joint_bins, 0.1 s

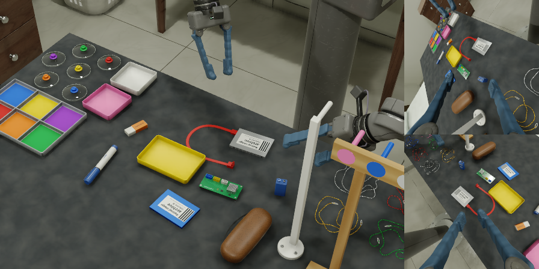R joints 50 44 -53 132 -144 99 -25, 433 -70 171, 23 46 -86, 93 -37 5, 30. L joints 27 58 -23 106 124 -89 91, 504 249 161, 17 -69 -71, -55 53 -65, 90. Camera 1415 740 1229, -53 -47 -71, -66 75 0

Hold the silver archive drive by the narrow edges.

130 118 121 122 125 131 123 61 130 123 126 127 127 121 120 185
